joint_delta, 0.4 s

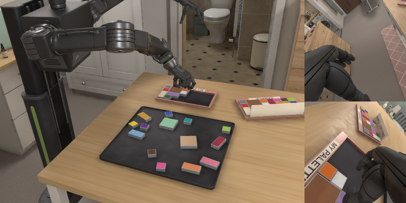R joints 99 6 -118 91 -121 69 -72, 550 32 892, 0 0 -100, 98 -19 1, 19, tips 14 17 90, 14 61 91, 5 37 57, -9 35 49, -18 33 45. L joints 125 69 -112 105 77 -72 49, 539 360 1091, 0 0 -100, -98 -20 0, 81, tips 13 10 103, 18 -89 104, 3 -90 105, -11 -90 102, -24 -88 86. Torso joints 701. Base. Camera 704 -1089 1496, -22 83 -50, 97 23 -5

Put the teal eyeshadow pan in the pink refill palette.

R539675464581472429421501t500500500i500500500m500500505r500498505l501500503 B500500500
